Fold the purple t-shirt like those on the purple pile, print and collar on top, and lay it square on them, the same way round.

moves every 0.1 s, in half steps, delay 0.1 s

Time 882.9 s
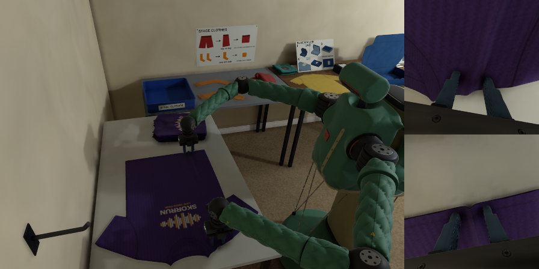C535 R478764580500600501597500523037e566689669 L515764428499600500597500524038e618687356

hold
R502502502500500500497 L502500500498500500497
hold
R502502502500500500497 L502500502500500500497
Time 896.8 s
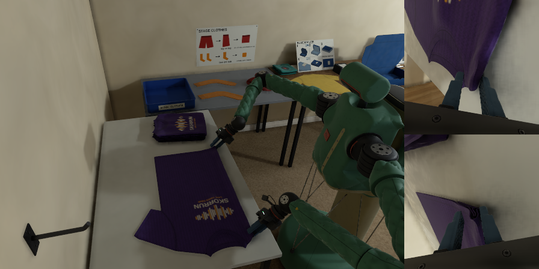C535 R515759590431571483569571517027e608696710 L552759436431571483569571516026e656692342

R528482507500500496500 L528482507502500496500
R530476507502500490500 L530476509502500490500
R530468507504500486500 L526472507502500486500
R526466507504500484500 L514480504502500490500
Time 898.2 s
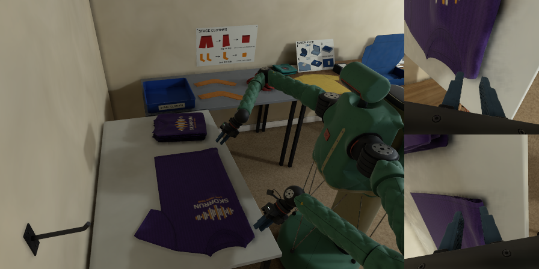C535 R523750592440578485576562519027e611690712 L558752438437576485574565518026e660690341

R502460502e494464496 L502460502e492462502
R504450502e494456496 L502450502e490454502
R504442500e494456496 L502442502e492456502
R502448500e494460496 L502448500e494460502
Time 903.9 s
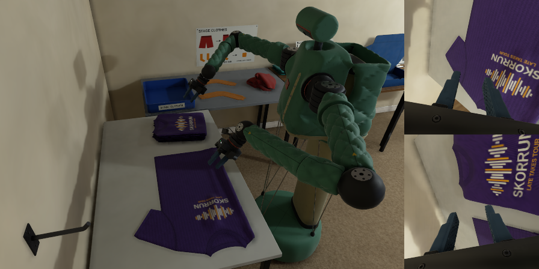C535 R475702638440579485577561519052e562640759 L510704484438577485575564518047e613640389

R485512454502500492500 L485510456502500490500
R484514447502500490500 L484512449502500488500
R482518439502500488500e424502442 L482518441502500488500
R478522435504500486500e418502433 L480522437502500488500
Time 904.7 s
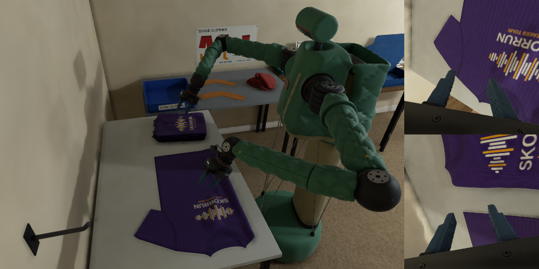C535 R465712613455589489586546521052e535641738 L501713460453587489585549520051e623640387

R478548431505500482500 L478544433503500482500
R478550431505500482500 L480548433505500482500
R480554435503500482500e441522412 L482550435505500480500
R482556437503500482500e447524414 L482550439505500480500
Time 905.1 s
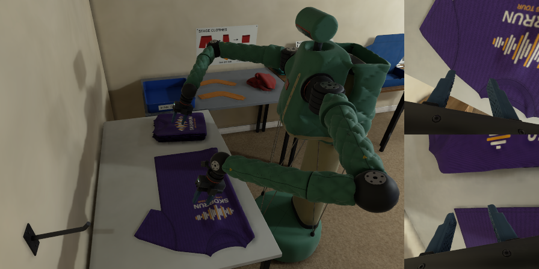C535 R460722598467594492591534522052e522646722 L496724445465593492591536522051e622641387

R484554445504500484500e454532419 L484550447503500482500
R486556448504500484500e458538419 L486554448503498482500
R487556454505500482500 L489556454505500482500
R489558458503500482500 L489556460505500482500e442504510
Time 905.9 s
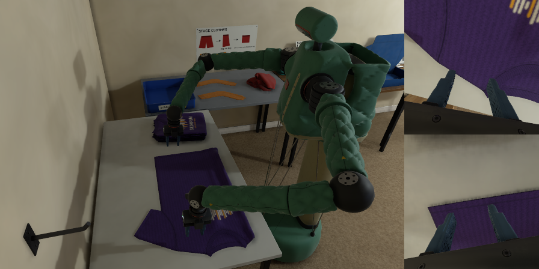C535 R454748578492600498597508524052e508658694 L490749425491600498597509523051e608643390

R496542484502500490500 L497540482502500490500
R498534488502500492500 L500532488502500492500
R500524492 L500520494500500494500
R500514496500500498500 L500512496500500496500
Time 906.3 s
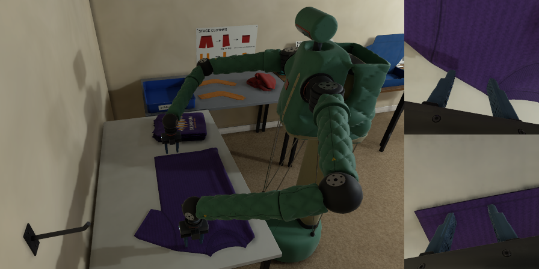C535 R453757575499600500597501524052e506664686 L490757422499600500597501523051e601645391

hold
R502500502
R502498502500500500500 L504496502
R502498502
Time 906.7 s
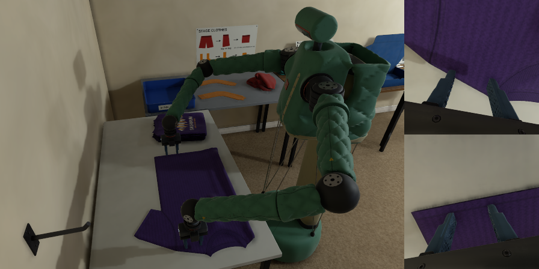C535 R453759574500600500597500523052e506666684 L489759421500600500597500523051e600646392

L502498502
R502502500 L500502502
R502508502 L502508504
R502512502 L502512504
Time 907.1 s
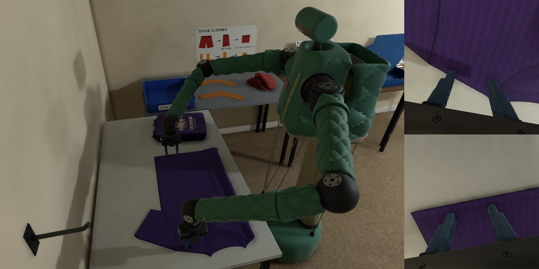C535 R453759574500600500597500523052e506666684 L489759421500600500597500523051e600646392

R502512502 L502512504
R502512502 L502510502
R502510502 L502508502
R502506502 L502506502
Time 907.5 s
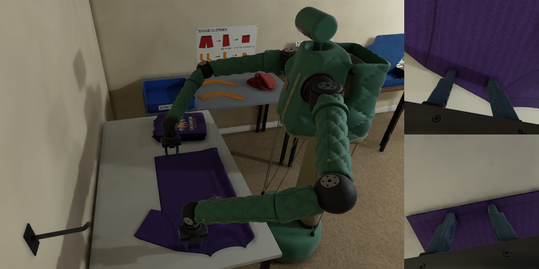C535 R453763574500600500597500523052e506668683 L489763421500600500597500523051e598647392

R502504500 L502504502
R502502500
L502502502
R502502502
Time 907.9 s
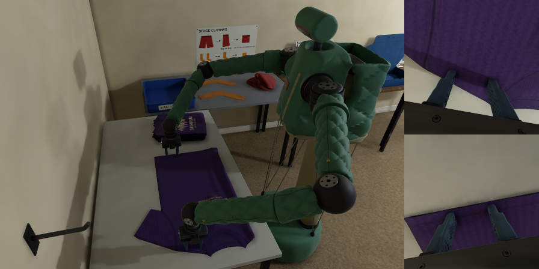C535 R453763574500600500597500523052e506668683 L489764422500600500597500523051e598647393

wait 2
R502502502500500500497 L502502502500500500497
L502502502500500500508
R504500502500500500497
L504502502500500500497
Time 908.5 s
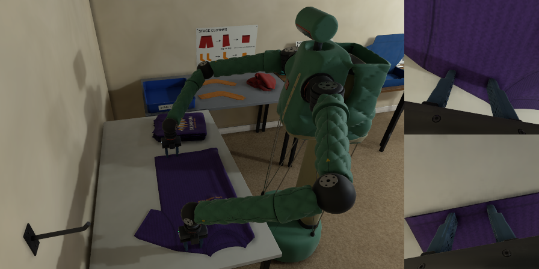C535 R453764574500600500597500524049e506668683 L489764422500600500597500523049e598648393

R502502500500500500497
hold
R502500502500500500497 L502502500500498500497
hold
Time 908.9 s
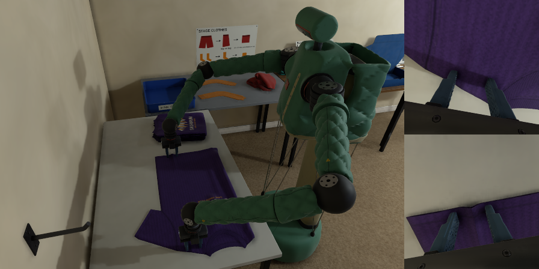C535 R453764574500600500597500523044e506668683 L489764422500600500597500523046e598648393

R502502502500500500497 L502502502500500500497
hold
R504500502500500500497 L504502502498500500497
hold
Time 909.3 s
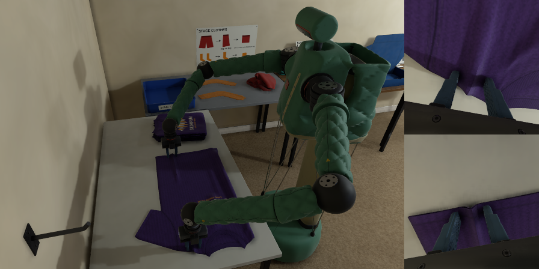C535 R453764574500600500597500523038e506668683 L489764422500600501597500523040e598648393

R502502502498500500497 L502502502500500500497
hold
R502500502500500500497 L502502500500500500497
hold
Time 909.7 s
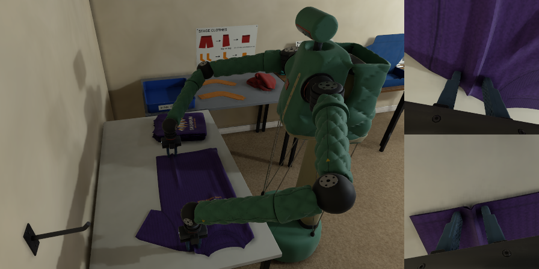C535 R453764574500600500597500523032e506669683 L489764422500600500597500524035e598648393

R502502500500500500497 L504502500500500500497
hold
R502500502500500500497 L504502502500500502497
hold
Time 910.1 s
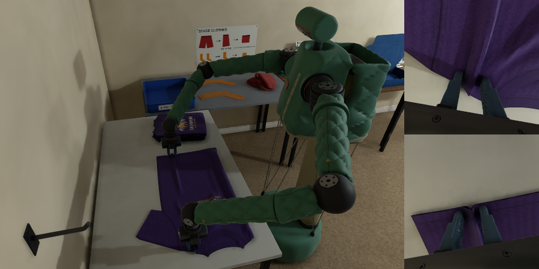C535 R453764574500600500597500523026e506668683 L489764422500600501597500523029e598648393

R504502502500500500497 L502502502498500500497
hold
R502500502500500500497 L502502500500500500497
hold
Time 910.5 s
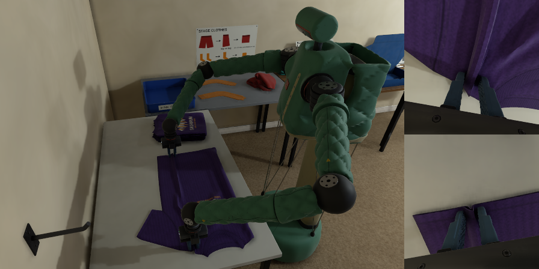C535 R453764574500600500597500523021e506668683 L489764422500600500597500523024e598648393

R502502502500500500497 L502502500500500500497
hold
R502502502500500500497 L502502502498500500497
hold
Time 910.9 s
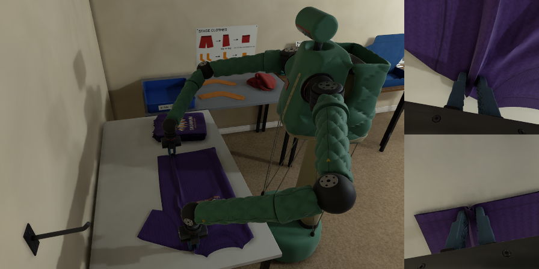C535 R453764574500600500597500523016e506668683 L489764422500600500597500523018e598648393

R502500502500500500497 L502502502500500500497
hold
R502502502500500500497 L502502500500500500497
hold
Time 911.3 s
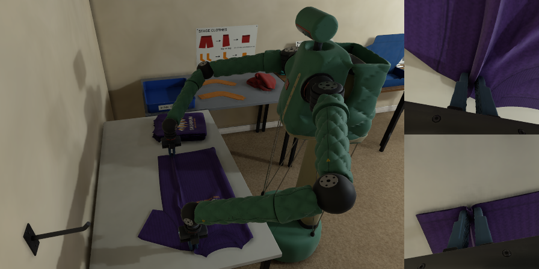C535 R453764574500600500597500524011e506668683 L489764422500600500597500523013e598648393

R504500502500500500497 L502502502500500500497
hold
hold
L504502502
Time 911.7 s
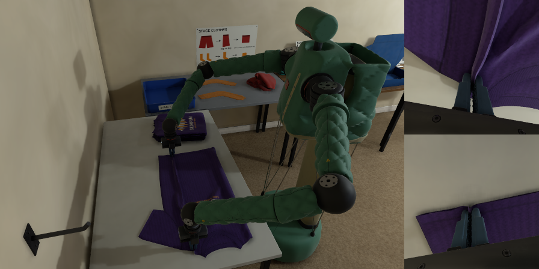C535 R453764574500600500597500524004e506668683 L489764422500600500597500523005e598648393

R504502502 L506502502
R506502502498500500508 L508502502
R508502502 L508502502
R510502504500500500508 L508502502
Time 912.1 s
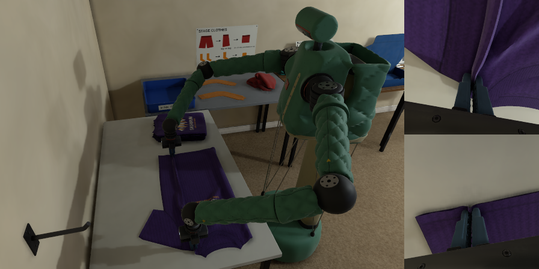C535 R453764574500600500597500524004e506668683 L490764422500600500597500523005e598648393

L508502502
R508502502 L508502502
R508502502 L508502502
R510502504 L510502504e482502505
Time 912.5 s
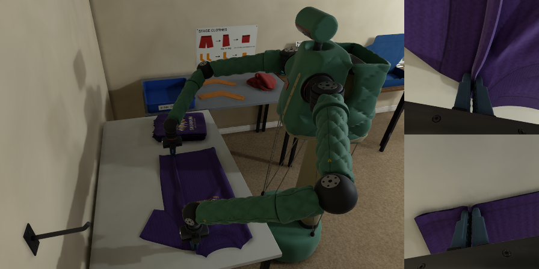C535 R454764574500600500597500524004e506668683 L491764422500600500597500523005e599648392

L510502504e482502505
R508502504 L510502502e488500504
R508502504 L508502502
R510502504 L508502502
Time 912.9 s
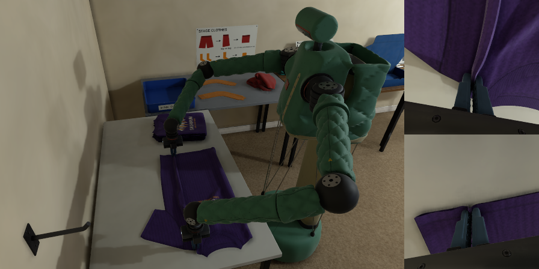C535 R455764575500600500597500524004e506669684 L492764422500600500597500523005e599647392

L510502502
R508502502 L510502502
R508502504 L510502502
R508502504
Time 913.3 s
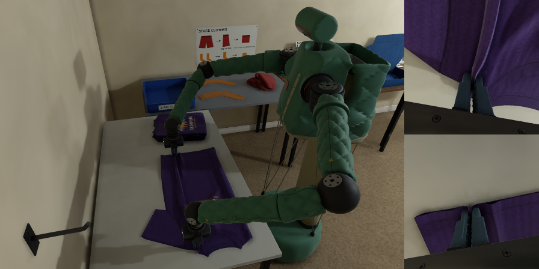C535 R456764575500600500597500524004e506669685 L493764422500600500597500523005e600647392

R508502504 L508502502
R508502504 L510502502
R508502504 L510502502
R508502504 L510502502
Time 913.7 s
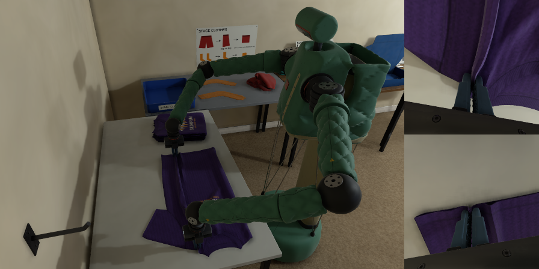C535 R457764575500600500597500524004e507669685 L494764423500600500597500523005e601647392

R508502504 L508502502
R508502504 L508502502
R508502502 L508502502
R508502502 L508502502
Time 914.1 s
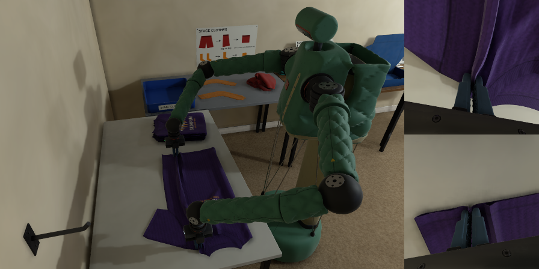C535 R458764575500600500597500524004e507669686 L495764423500600500597500523005e602647391

Re496500488
hold
hold
hold
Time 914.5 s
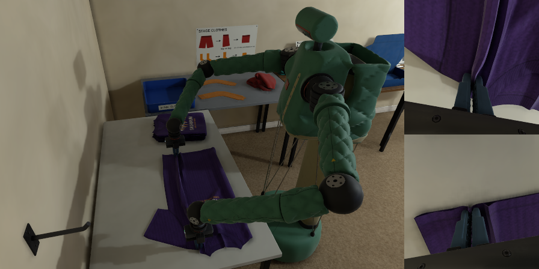C535 R459764575500600500597500524004e507667686 L495764423500600500597500523005e602646391

hold
R502502502500500500492 L504502502500500500497
hold
hold
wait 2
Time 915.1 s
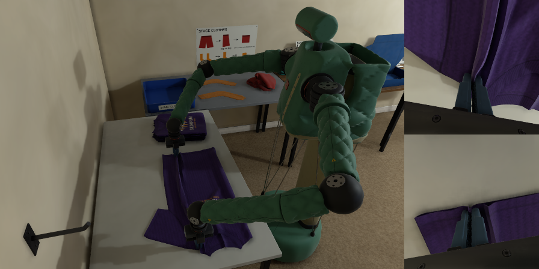C535 R459764575500600500597500524003e506667686 L495764423500600501597500523004e602646391

hold
R504498502 L504500502
R506496504 L504496502
R506490504 L506490502
R508484504 L508484502
R510476504 L510476504
R512472504 L512470504
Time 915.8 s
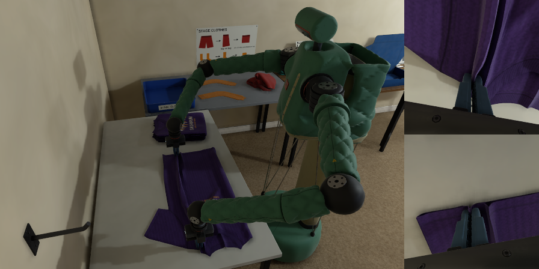C535 R459762576500600500597500524003e507667687 L496763423500600501597500523004e603646391

R514468504 L514466504
R514466506 L516466504
R518464507 L518464505
R520464509 L522462505
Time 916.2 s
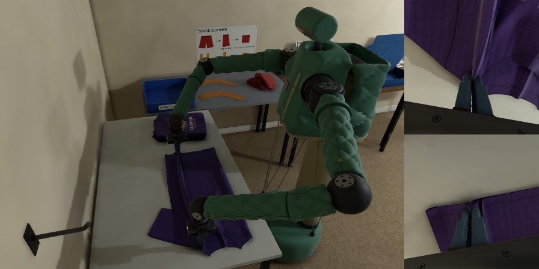C535 R462756576500600500597500524003e507664689 L498757423500600501597500523004e607645390

R526462509 L526460505
R530460509 L530460507
R534460511 L534458507
R536460513 L538458511
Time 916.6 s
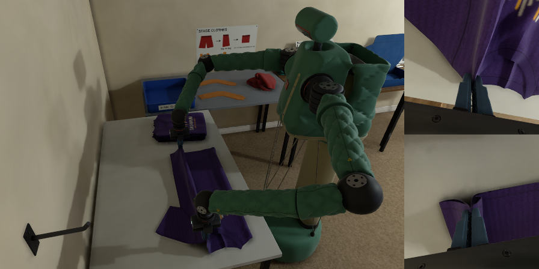C535 R466749578500600500597500524003e508660693 L503749424500600500597500523004e614643388

R540460511 L540458511
R542458511 L542458511
R544456513 L546456509
R546456513 L546456511
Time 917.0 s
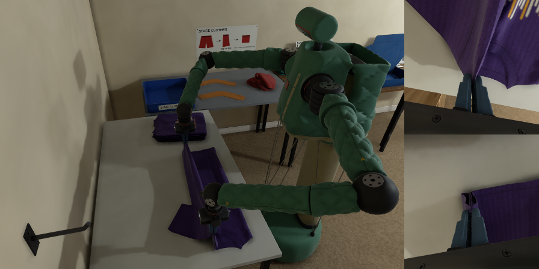C535 R474741580500600500597500524003e509656698 L511741426500600500597500523004e624642387

R546456513 L546454511
R544456513 L546454511
R544454513 L544454511
R544454511e502476508 L544454511
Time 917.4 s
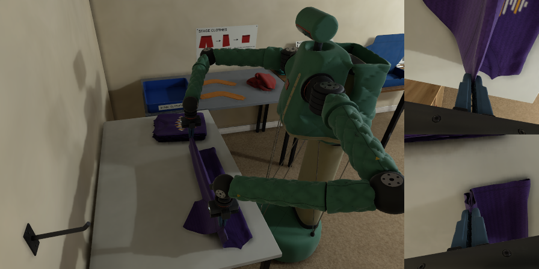C535 R483732582500600500597500524003e511652703 L520732428500600500597500523004e635640386

R542456513 L544454511
R542456511 L542454511
R542456513 L542456511
R540458511 L540458511
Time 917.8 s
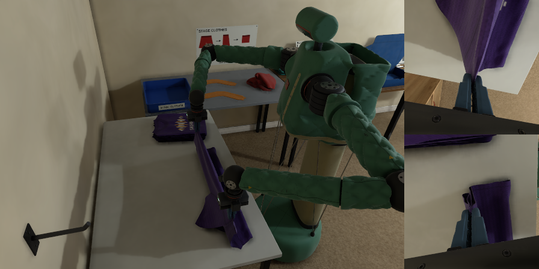C535 R492723584500600500597500524003e513647707 L529723430500600500597500523004e645639387

R540458511 L540458511e530506503
R540460511 L540458509e530506505
R538462511 L538460509e528504503
R536462509 L536462509e526500503
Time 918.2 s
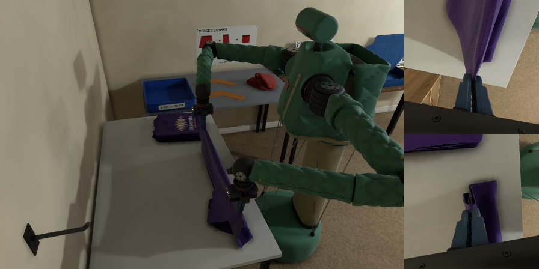C535 R500715586500600500597500524003e514644711 L537715432500600500597500523004e654640388

R536468509 L536466511e518504505
R532468511 L532466509
R528470509 L528468509
R526472509 L526472509
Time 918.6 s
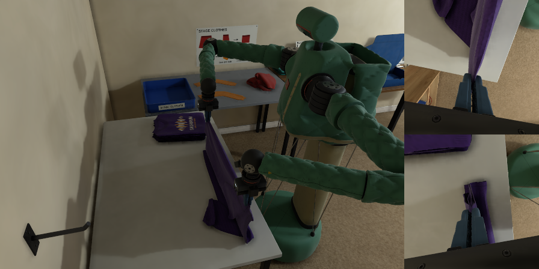C535 R507708588500600500597500524003e516640713 L543708434500600500597500523004e661641389

R524474507 L526476507
R522478507 L522478507
R520482507 L518480507
R516486506 L514484504
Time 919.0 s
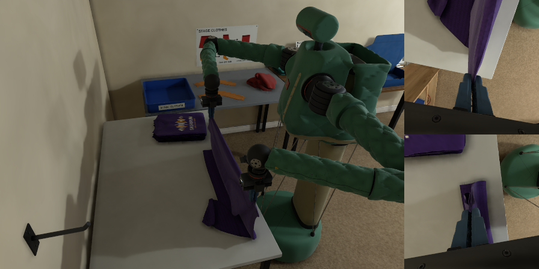C535 R511703589500600500597500524003e516637715 L548704435500600501597500523004e666641390

R510490504 L510488504
R506492502 L508490504
R504494502
hold
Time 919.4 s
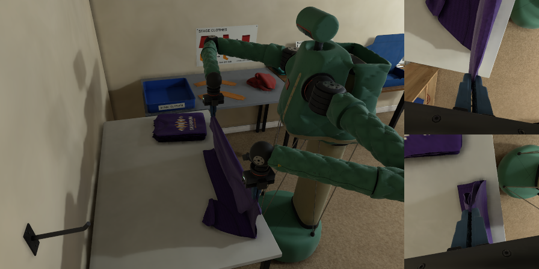C535 R514701589500600500597500524003e517637715 L550702436500600501597500523004e668641390

hold
hold
hold
hold
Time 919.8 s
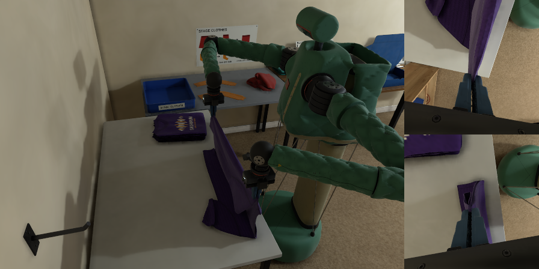C535 R514701589500600500597500524003e517636715 L550701435500600501597500523004e668641390

hold
hold
hold
hold
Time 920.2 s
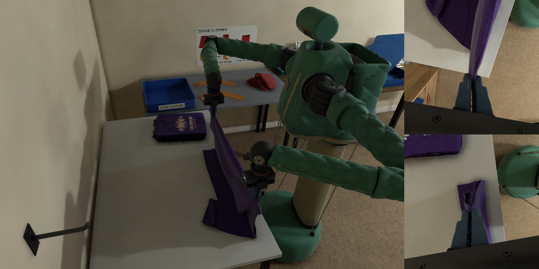C535 R514701589500600500597500524003e517636715 L550701436500600501597500523004e668641390

hold
hold
hold
hold
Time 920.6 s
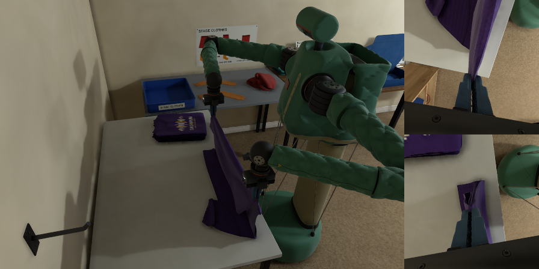C535 R514701589500600500597500524003e517636715 L550701436500600501597500523004e668641390

hold
hold
hold
hold
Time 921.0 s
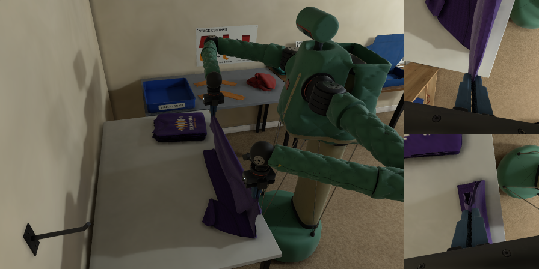C535 R514701589500600500597500524003e517636715 L550701436500600501597500523004e668641390

hold
hold
R502502502 L502500502
R502508502500500498500 L500506502500500498500
R500512502500500496500 L500510502500500496500
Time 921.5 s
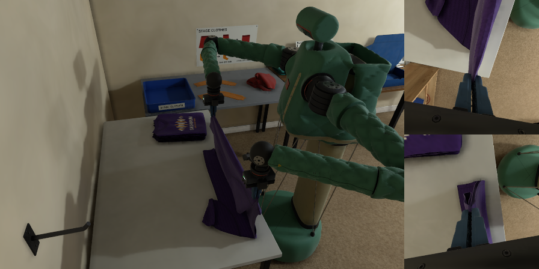C535 R514702589500600500597500524003e517637715 L550702436500600501597500523004e668641390

R500516502500500494500 L498514502500500494500
R498518502502500494500 L498518502500500494500
R498522502502500492500e492512488 L498520502500500492500
R498522502502500492500e492510488 L496522500502500492500
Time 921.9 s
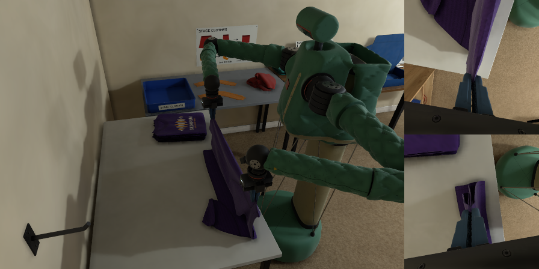C535 R513705589504600501597496524003e516639714 L549705436504600501597496523004e665640389

R498524502502500490500 L494522500502500492500
R494524500502500490500 L492522498502500492500
R492526500502500490500 L490524500502500490500
R488526498502500492500 L484526498502500490500
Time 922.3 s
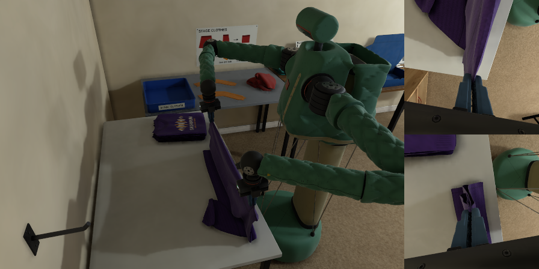C535 R512711589512599503596488523003e515642713 L548711435511599503597489523004e660640388

R484526498502500490500 L482526497502500490500
R480526497502500490500 L478526495502500490500
R478528497502500488500 L476526495502500488500
R474528495502500488500 L472524495502500488500
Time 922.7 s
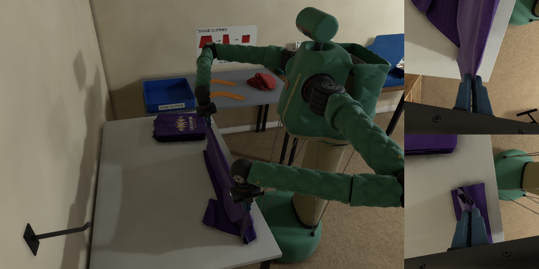C535 R508717588518598504595482523003e514646710 L544717434518598505596482523004e651640387

R470526495502500488500 L470524495502500488500
R466526495502500490500 L468524493500500488500
R466526493502500488500 L466526493502500488500
R464528493502500488500 L464526493502500488500
